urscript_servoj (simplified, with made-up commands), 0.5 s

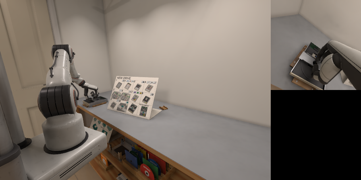R joints -52 51 68 -63 62 77, 623 517 42, 4 -1 -100, 97 -26 4, 4, tips 23 48 151, 26 84 153, 9 62 98, -14 57 88, -30 57 79. Torso joints 485. Base. Camera -204 -539 419, 81 54 -23, 54 -84 -7
servoj([-0.9022, 0.8930, 1.1951, -1.1033, 1.0768, 1.3391])
rq_move(248)
set_thumb([0.023, 0.048, 0.151])
set_index([0.026, 0.084, 0.153])
set_middle([0.009, 0.062, 0.098])
set_ring([-0.014, 0.057, 0.088])
set_little([-0.030, 0.057, 0.079])
set_torso([0.485])
set_base([0.000, 0.000, 0.0000])

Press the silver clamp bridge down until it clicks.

servoj([-0.9018, 0.9187, 1.1934, -1.1091, 1.0691, 1.3536])
rq_move(246)
set_thumb([0.024, 0.048, 0.154])
set_index([0.025, 0.085, 0.155])
set_middle([0.009, 0.063, 0.092])
set_ring([-0.015, 0.060, 0.082])
set_little([-0.030, 0.058, 0.074])
set_torso([0.484])
set_base([0.000, 0.000, -0.0005])
